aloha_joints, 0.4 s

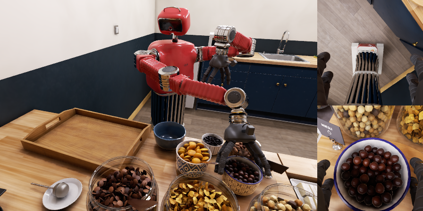R joints 92 9 -79 28 -133 67 -36, 847 -273 982, 56 -33 -76, -51 -86 0, 126, tips 18 -74 147, 18 74 147, -18 74 147, -18 -74 147. L joints 109 9 -78 85 -76 106 -11, 471 -33 1114, 0 0 -100, 0 -100 0, 126, tips 18 74 147, 18 -74 147, -18 -74 147, -18 74 147. Torso joints 395. Camera 1064 -720 1424, -76 45 -46, 50 87 3
[1.904, 0.160, -1.354, 1.486, -1.335, 1.842, -0.186, 1.00, 0.018, 0.074, 0.147, 0.018, -0.074, 0.147, -0.018, -0.074, 0.147, -0.018, 0.074, 0.147, 1.610, 0.158, -1.372, 0.484, -2.314, 1.175, -0.623, 1.00, 0.018, -0.074, 0.147, 0.018, 0.074, 0.147, -0.018, 0.074, 0.147, -0.018, -0.074, 0.147, 0.395]

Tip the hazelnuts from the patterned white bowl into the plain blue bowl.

[1.904, 0.160, -1.354, 1.485, -1.335, 1.842, -0.186, 1.00, 0.018, 0.074, 0.147, 0.018, -0.074, 0.147, -0.018, -0.074, 0.147, -0.018, 0.074, 0.147, 1.605, 0.160, -1.372, 0.488, -2.313, 1.171, -0.619, 1.00, 0.018, -0.070, 0.147, 0.018, 0.071, 0.147, -0.018, 0.071, 0.147, -0.018, -0.071, 0.147, 0.395]
